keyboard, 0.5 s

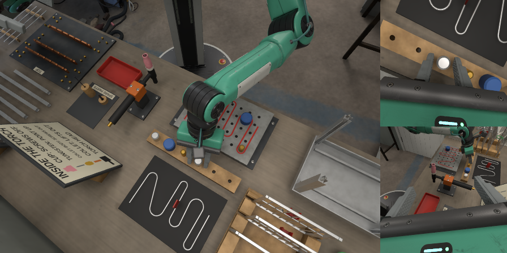R -388 324 436, 86 46 -22, -12 -22 -97, 110. L -30 600 150, -11 91 -40, -96 0 27, 36. Camera 1454, -8 92 39, 100 9 0

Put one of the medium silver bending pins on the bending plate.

L> r4 x36
